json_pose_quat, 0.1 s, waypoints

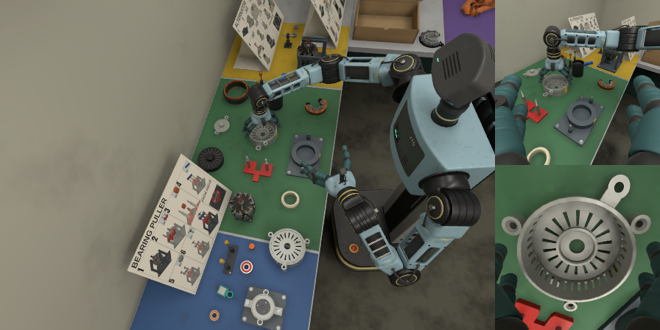R 575 -282 53, 1 -2 -100, -96 -28 0, 112, tips 19 -77 124, 19 76 125, -19 77 125, -19 -76 125. L 369 49 330, 28 -93 -24, -95 -31 5, 112, tips 19 66 131, 19 -66 131, -19 -66 131, -19 66 131. Base. Camera 512 510 1198, 10 -47 -88, -99 1 -12
{"right": {"position": [0.575, -0.282, 0.053], "rotation": [0.005, 0.801, -0.599, 0.008], "gripper": 0.112, "thumb": [0.019, -0.077, 0.124], "index": [0.019, 0.076, 0.125], "middle": [-0.019, 0.077, 0.125], "ring": [-0.019, -0.076, 0.125]}, "left": {"position": [0.369, 0.049, 0.330], "rotation": [0.380, 0.645, -0.451, 0.486], "gripper": 0.112, "thumb": [0.019, 0.066, 0.131], "index": [0.019, -0.066, 0.131], "middle": [-0.019, -0.066, 0.131], "ring": [-0.019, 0.066, 0.131]}, "base": [0.000, 0.000, 0.000]}

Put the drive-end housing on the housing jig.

{"right": {"position": [0.575, -0.282, 0.045], "rotation": [0.003, 0.801, -0.598, 0.005], "index": [0.019, 0.077, 0.124], "middle": [-0.019, 0.076, 0.125], "ring": [-0.019, -0.077, 0.124]}}
